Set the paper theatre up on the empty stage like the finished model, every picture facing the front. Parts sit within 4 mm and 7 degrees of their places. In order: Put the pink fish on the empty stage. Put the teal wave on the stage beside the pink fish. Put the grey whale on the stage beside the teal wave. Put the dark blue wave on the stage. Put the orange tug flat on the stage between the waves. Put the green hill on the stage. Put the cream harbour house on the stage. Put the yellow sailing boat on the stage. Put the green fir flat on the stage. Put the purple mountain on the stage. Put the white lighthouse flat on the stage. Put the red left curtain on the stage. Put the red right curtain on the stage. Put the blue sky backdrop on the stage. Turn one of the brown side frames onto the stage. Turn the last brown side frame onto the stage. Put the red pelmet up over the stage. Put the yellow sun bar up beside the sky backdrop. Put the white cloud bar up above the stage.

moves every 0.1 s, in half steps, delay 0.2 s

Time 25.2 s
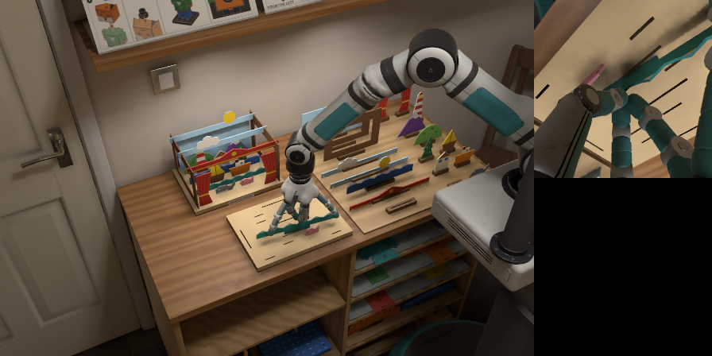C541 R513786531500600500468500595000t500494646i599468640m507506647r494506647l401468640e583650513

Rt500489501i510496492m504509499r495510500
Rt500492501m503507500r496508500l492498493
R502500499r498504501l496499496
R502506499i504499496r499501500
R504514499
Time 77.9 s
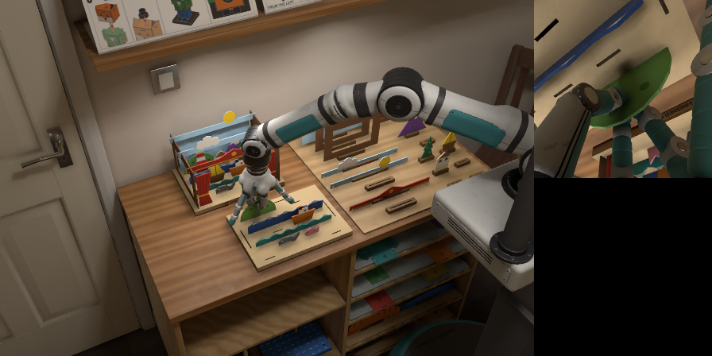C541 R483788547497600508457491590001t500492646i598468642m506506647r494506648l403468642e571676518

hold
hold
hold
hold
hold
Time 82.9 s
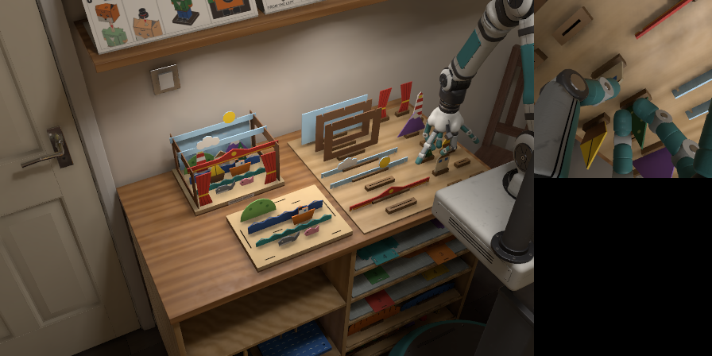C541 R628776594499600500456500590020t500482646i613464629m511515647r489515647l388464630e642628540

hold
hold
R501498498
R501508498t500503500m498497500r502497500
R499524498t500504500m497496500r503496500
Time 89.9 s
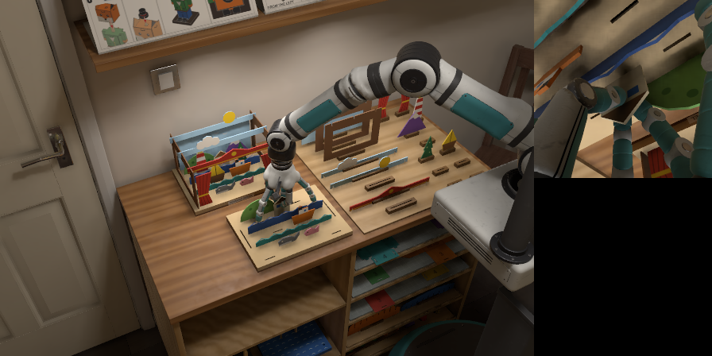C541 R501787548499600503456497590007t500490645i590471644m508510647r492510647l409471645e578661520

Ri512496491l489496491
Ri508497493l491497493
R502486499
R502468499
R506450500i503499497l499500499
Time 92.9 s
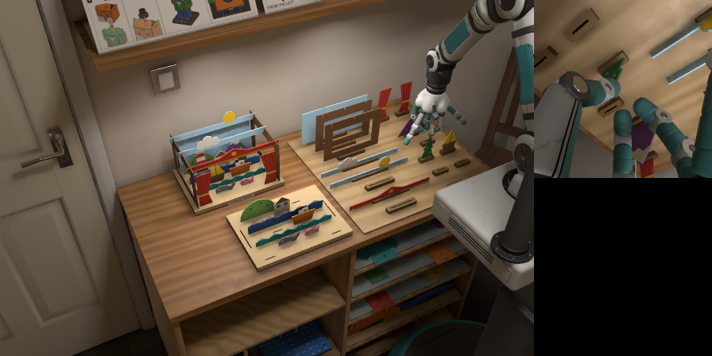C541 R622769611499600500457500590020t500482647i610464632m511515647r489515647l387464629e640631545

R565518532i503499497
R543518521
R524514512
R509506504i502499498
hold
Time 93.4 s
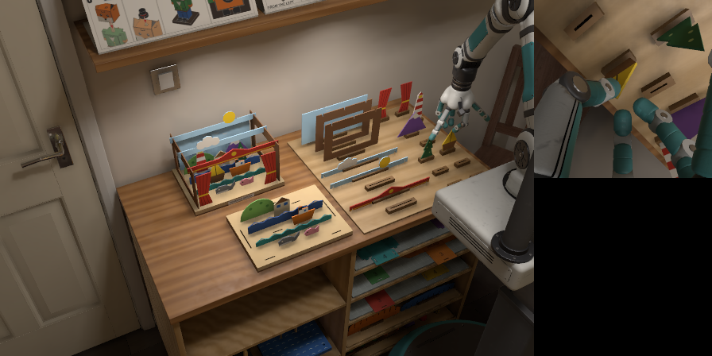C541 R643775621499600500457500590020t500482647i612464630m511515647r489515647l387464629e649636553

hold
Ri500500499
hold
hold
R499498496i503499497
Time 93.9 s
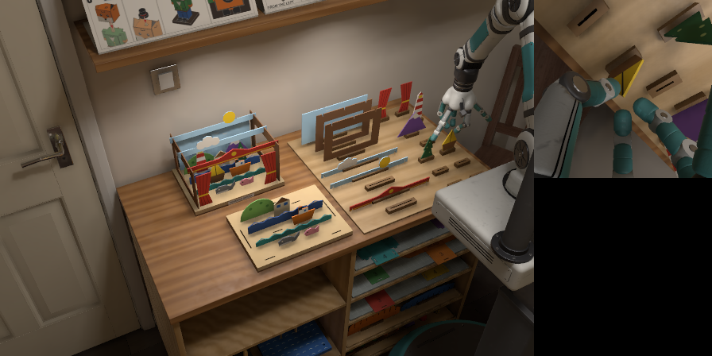C541 R644776622500600500457500590020t500482647i613463629m511515647r489515647l387464629e649637554

Ri504499496
Ri504499496
Ri504499496
hold
R502510499t500504500i503499497m497497500r502497500
R502528499t500506500m496496500r503496500
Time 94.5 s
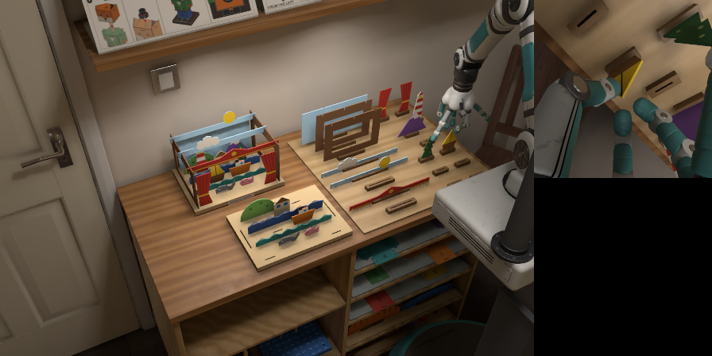C541 R644776622500600500457500590020t500482647i610464632m511515647r489515647l387464629e649637554

R502538499m496495500r503496500
R499540498t500506500m496495500r503496500
R499530498t500506500m496495500r503496500
R502516499t500506500m496494500r504496500
R502504499t500506499m495493501r504495499
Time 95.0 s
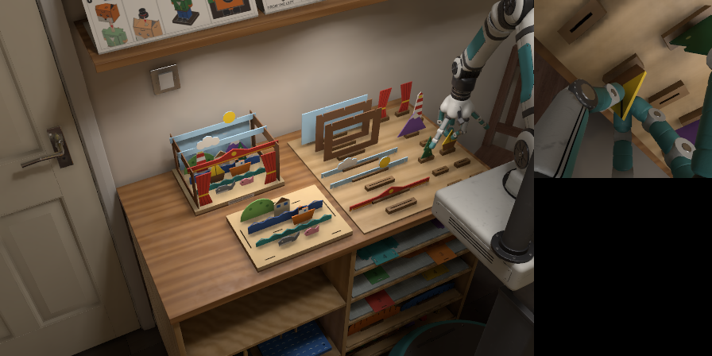C541 R644784622500600500457500590008t500489647i610464631m507510648r492510647l387464629e648641558

R501500498t500501499m497496500r505494501
Rt500505497i502499498m495494495r504496497l501500501
Rt500509495i499500500m493491491r505494494l504501504
R501496498t500513492i496501503m492490489r507492491l506502505
R499486498t500512493i494502505l506502506
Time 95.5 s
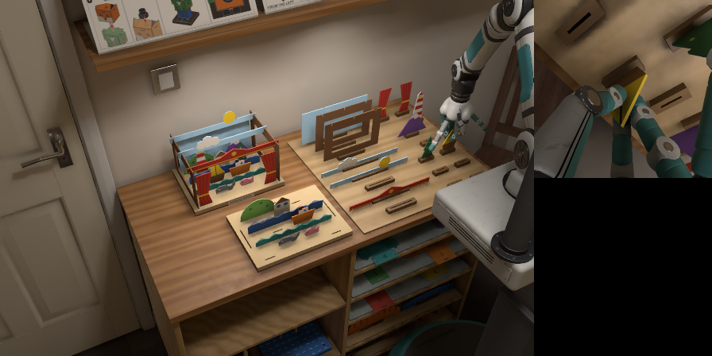C541 R644786622500600500457500590002t500492648i610464632m506507651r493507649l387463629e648642559

R499472498t500510494i495502504l506502505
R501458498t500509495i497501502m493490493r506491494l506502505
R493444490i498501501l506502505
R477434471m493489493l506502504
R453434451
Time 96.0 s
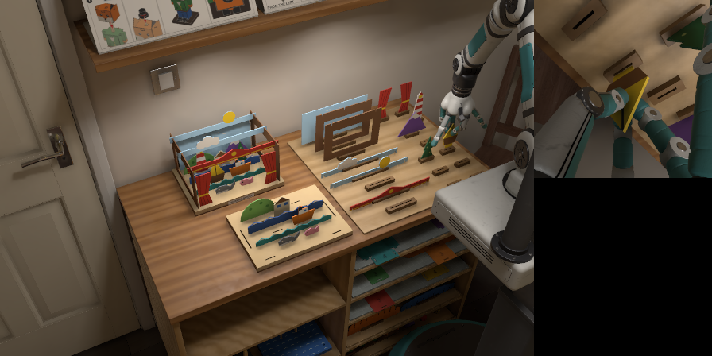C541 R644779621500600501457499590002t500494646i599468640m506508649r494508647l396466637e649639556

R430446435
R412462429r507491493l504501503
R401478430l506502503
R396490432i504498497l505501503
R394496434l501500500
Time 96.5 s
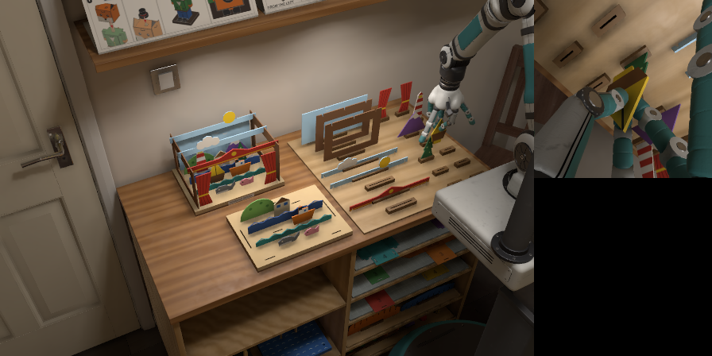C541 R626765606500600501457499590002t500494646i595469643m506508649r494508647l402468641e643627540

R393498439l502501501
R391500439501500502500
R391498439
R391496439501498504500
R390492442
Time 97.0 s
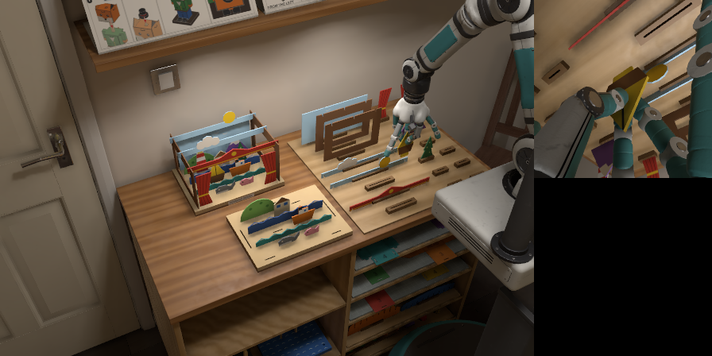C541 R596764589500600501457499590002t500494646i595469643m506508649r494508647l407470644e632625531

R391490443501500502500m493490493l502500501
R389490446501500502500
R387488447
R387486447501500502500
R390486448
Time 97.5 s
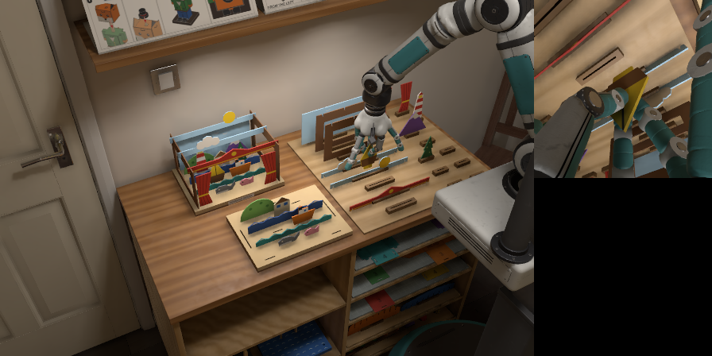C541 R564762573500600503456497590002t500494646i595469643m506508649r494508647l409470645e620626525

R390488448
R389492446
R392498441
R397506436t500510494m493491494
R401514430
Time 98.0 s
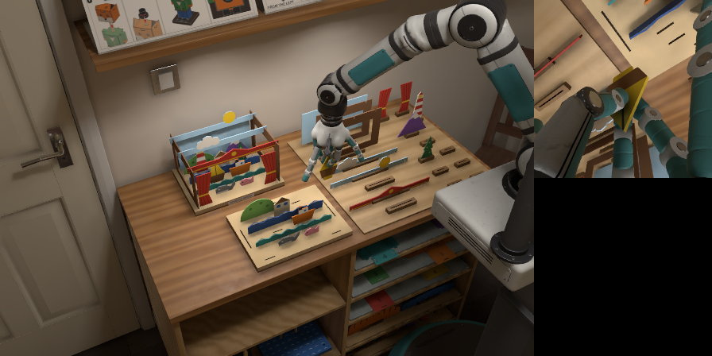C541 R533759558500600503457497590002t500494646i595469643m506508649r494508647l409470645e606632520

R407522427
R412534425
R421548427
R439558438
R461564459
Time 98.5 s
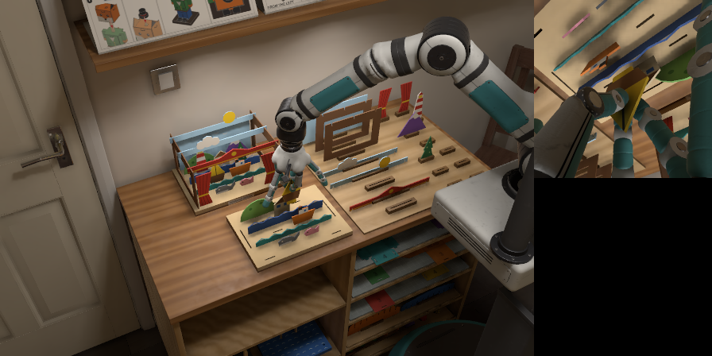C541 R506767539500600503457497590002t500495646i595469643m506509649r494509647l409470645e589644514

R479560479
R493546491r508490493
R501526496
R504510499501500502500
R504500499
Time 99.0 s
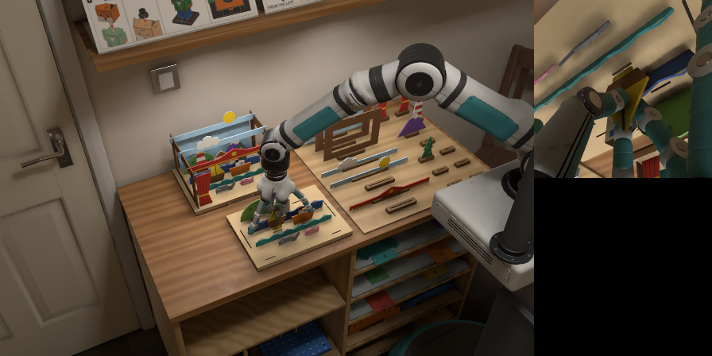C541 R497782530499600503457497590002t500495646i595469643m506509649r494509647l409470645e578658511

hold
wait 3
R504496501
hold
R504498501
Rm494492494
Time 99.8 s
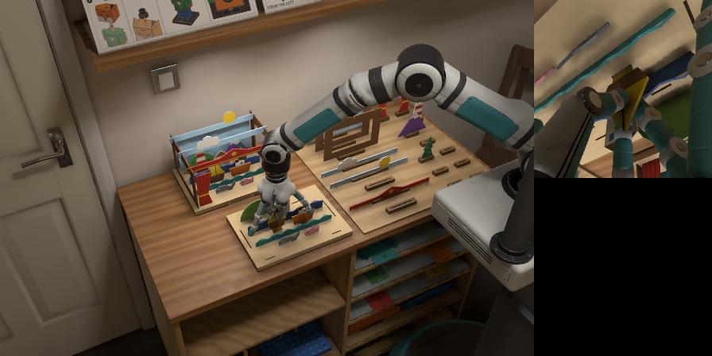C541 R497783530499600503457497590002t500495646i595469643m506509649r494509647l409470645e578658511

hold
hold
R503502497
R505506496
R505508496
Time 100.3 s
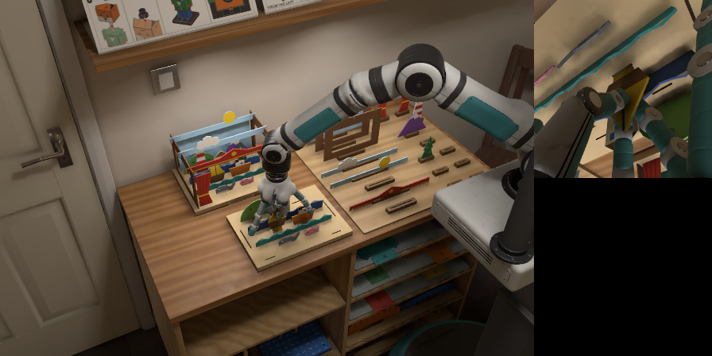C541 R497783531499600503457497590002t500495646i595469643m506509649r494509647l409470645e578658511

R503508497
R502508499
R500508500t501510494r509489492
R502508499
hold
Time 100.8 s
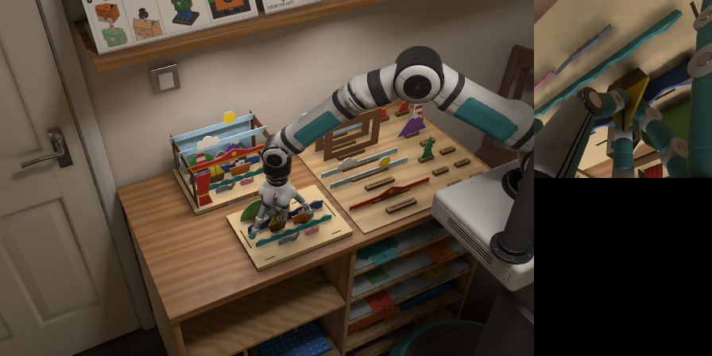C541 R498786530499600503457497590002t500495646i596469643m506509649r494509647l409470645e577659511

R504500499
hold
hold
hold
hold
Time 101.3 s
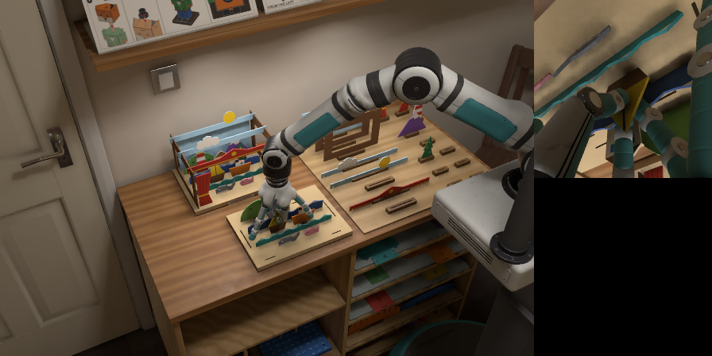C541 R498787530499600503457497590002t500495646i596469643m506509649r494509647l409470645e577660511

hold
R502500499502502499500t501506497i503499498m496495497r505494496
Rt500501499i501500500m499499499r501499499
R504500499500500500500t500499500m500501500r500501500
Rm500501500
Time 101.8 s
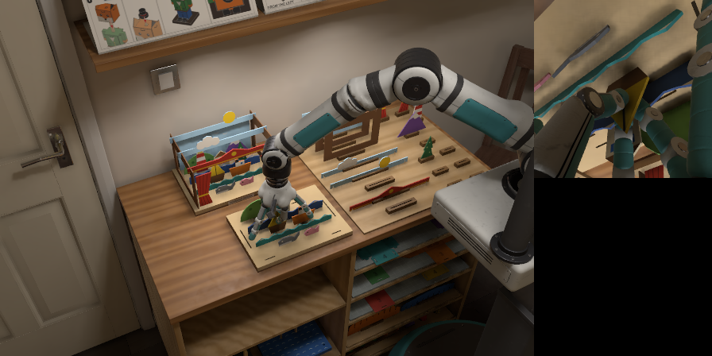C541 R498787530499600504457496590002t500495646i595469643m506509649r494509647l409470645e576660511

Rt500499500m500501500r499500500
R502498499t500499500i499500501m500501500r499500500
Rt500494500i503499498m502502499r498502500l496499498
Rt500489499i509497494m503504498r496505499l488496493
Rt500490500i510497493m503504498r496505499l487496492
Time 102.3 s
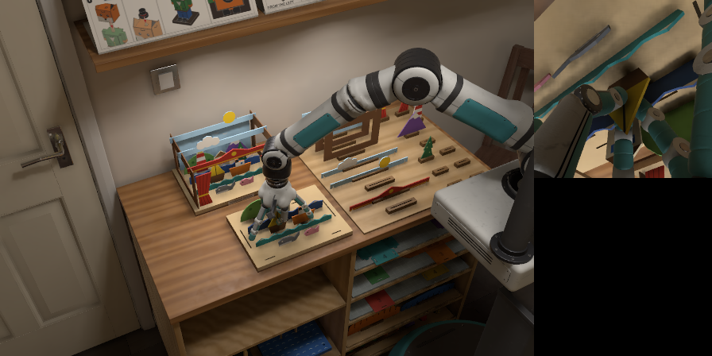C541 R498787530499600504457496590007t500493646i596468642m508511649r493511648l409470645e576660511

Ri508498494l489497492
Ri510497492r499501500l492498494
Ri508497493l491497493
R502490499i507498494l492497493
R502470499i504499496
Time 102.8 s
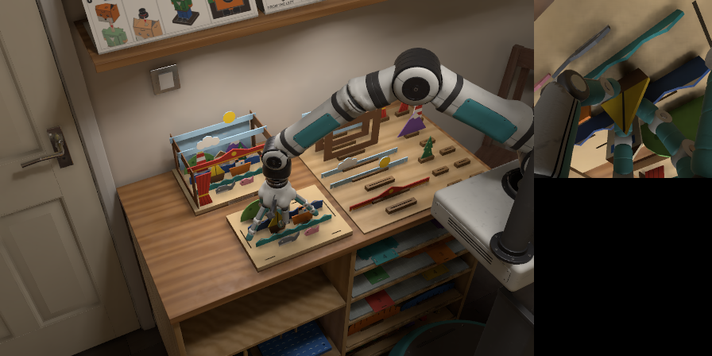C541 R498787530499600504457496590021t500482646i607465634m511515647r489515647l394466635e576660511

R504450499m500499499l497499497
R506434500
R519428509i503499497l496499496
R542430525l497499497
R566438544l497499497
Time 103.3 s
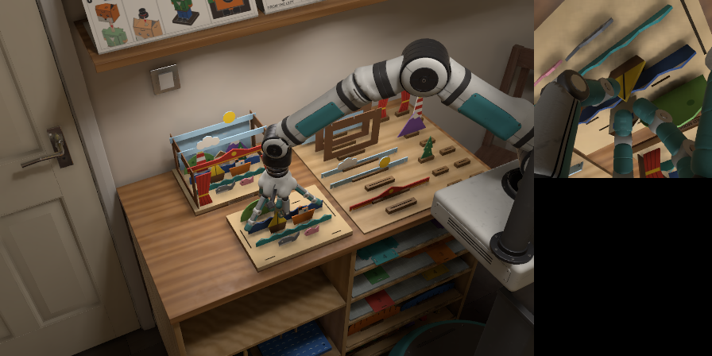C541 R498776531499600504457496590020t500482646i610465632m511514646r489515647l389464631e580655510

R587448557498500501500
R601460565498500499500
R608472567
R608482567499500498500
R609494569
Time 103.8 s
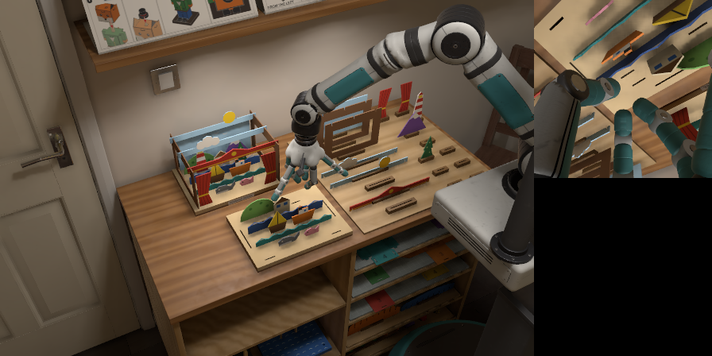C541 R520762545499600503457497590020t500482646i611464631m511514646r489515647l389464630e595638515

R609502569499500498500
R611506569498500499500
R609504569
R609502569499500498500
R609498569
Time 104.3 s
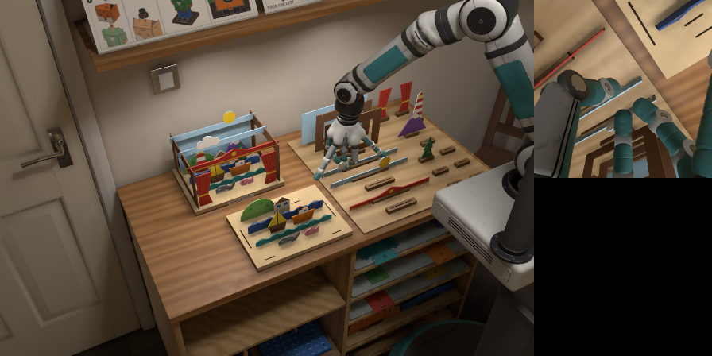C541 R550762564499600501457499590020t500482646i611464631m511514646r489515647l388464630e611629521

R609494571499500498500
R609494571
R609502569
R609508569
R607516570
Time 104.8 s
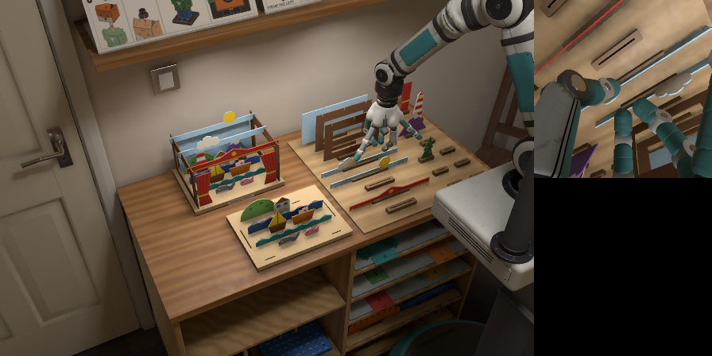C541 R580761584499600500457500590020t500482646i611464631m511514646r489515647l388464630e624626528

R606524568
R606530568
R599532564
R587530557
R571526545
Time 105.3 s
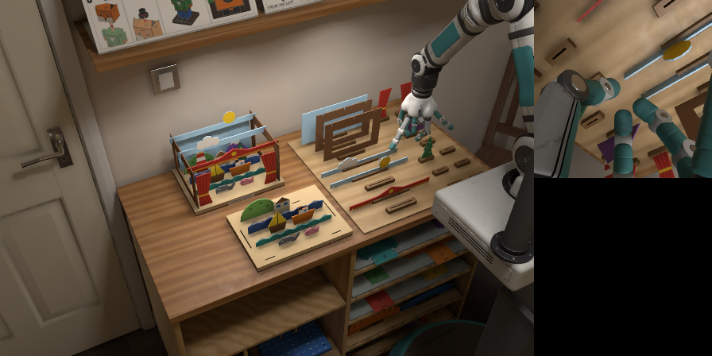C541 R610768603499600500457500590020t500482646i611464631m511514646r489515647l388464630e634628538

R550522532
R530516519
R514506506
R504500501
hold
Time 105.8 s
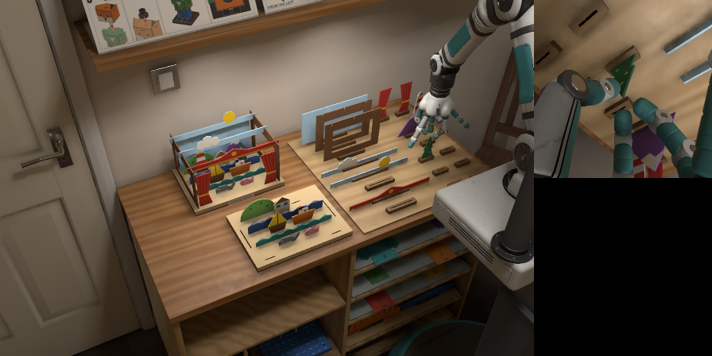C541 R624774612500600500457500590020t500482646i611464631m511514646r489515647l388464630e640633548

hold
hold
hold
R499500498
hold
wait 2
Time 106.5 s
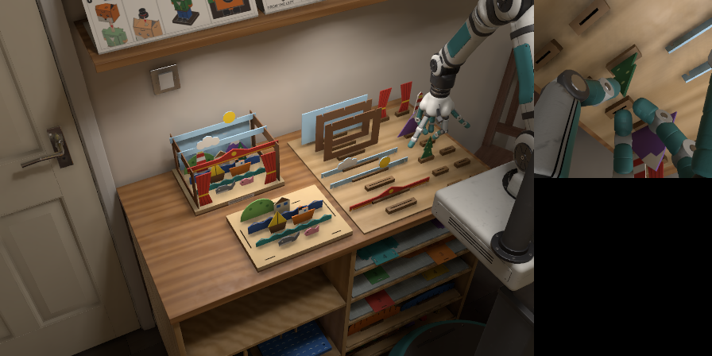C541 R624774612500600500457500590020t500482646i611464631m511514646r489515647l388464630e640633548

R501520498t500502500i502499498m499499500r502497500l499500499
R501540498500498500500t500505500m497497500r503496500
R502546499r503496500
R502538499t500505500m497497500r503495499
R501524498t500505500m497496500r503495500
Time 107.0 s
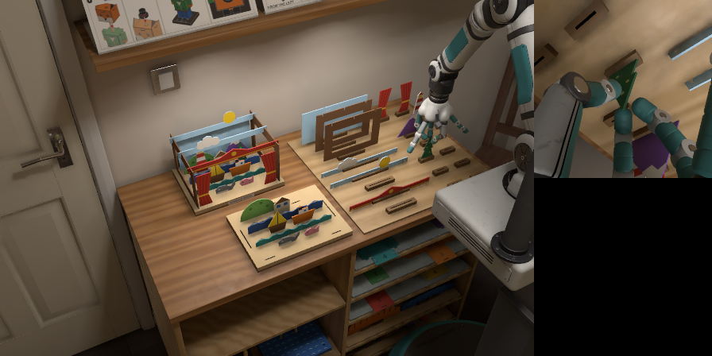C541 R624780612500600500456500590015t500485647i612464630m509513646r491513647l389464631e639636551

R501510498t500505500r503496500
R502502499t500505500m497496500r503496500
Rt500505500m497496500r505494502
Rt500499500m496495500r503497501
Rt500501499m496495501r504496497
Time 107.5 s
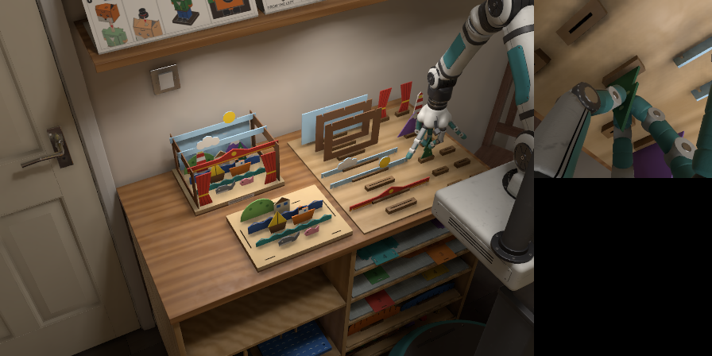C541 R624785612500600500456500590004t500491647i613463629m507509647r494508648l390464632e638639555

R501492498t500505497i499500501m496496496r506493493
R501480498t500511494i496501503m494495493r507491491l501500501
R499466498t500512493i493502506m493493492r508490491l505501504
R497454497l507502506
R480442489t500509495i494502505l507502506
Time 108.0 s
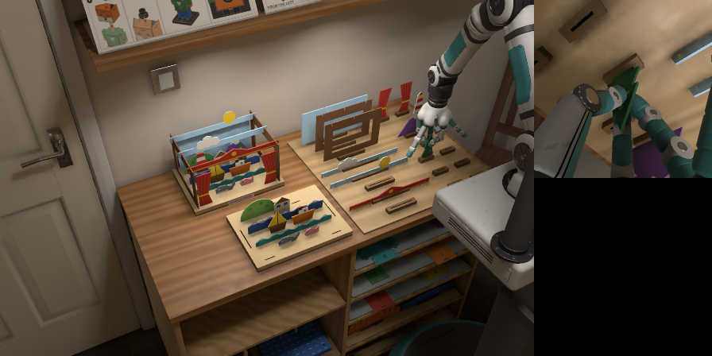C541 R624782612500600500456500590001t500492647i610464632m507507647r494507649l390464632e638638553

R460436476i494502505r508490493l506502505
R431444461i494502505
R409460449i494502504
R399480443i497501502l502501501
R396494442501500502500
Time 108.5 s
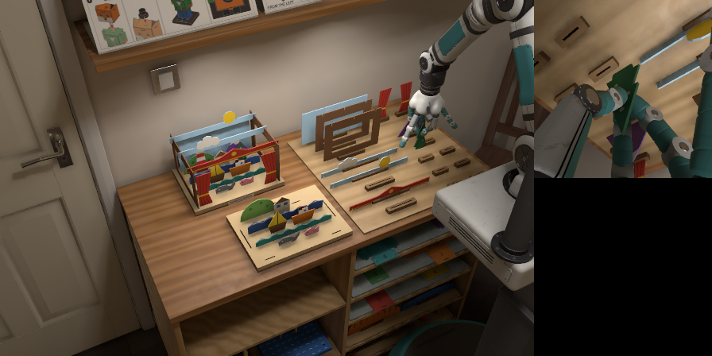C541 R612768606500600501456500590001t500493646i602467639m507507647r494507649l399467639e636630542

R394500442i498501501
R394504442501500502500
R394506442
R394506442501500502500i496501502m492493494
R396506442
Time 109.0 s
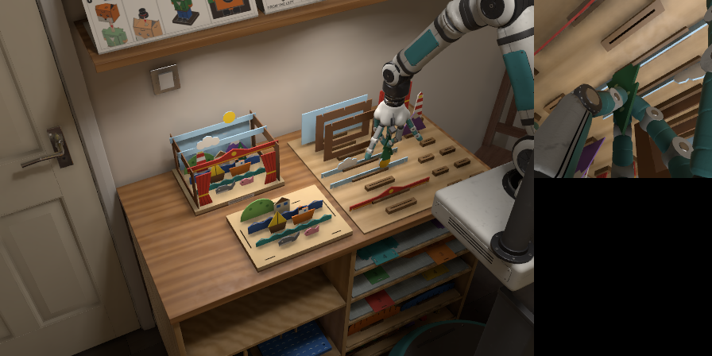C541 R582767590500600501456499590001t500493646i597468642m507507647r494507649l405469643e624629534

R396506442501500504500i496501502
R396508442i496501502m494492494
R396508442501500502500
R394510442
R396512442501500502500i498501501m493493494
